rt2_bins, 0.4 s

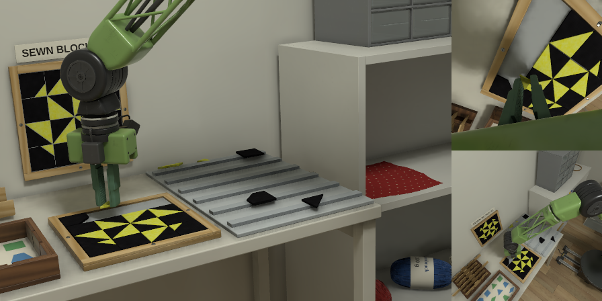R 1002 193 34, 0 0 -100, -98 -22 0, 16. Base. Camera 241 1071 442, 49 -83 -27, -87 -49 -5

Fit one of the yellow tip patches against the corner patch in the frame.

0 146 146 124 128 129 125 228 128 128 128
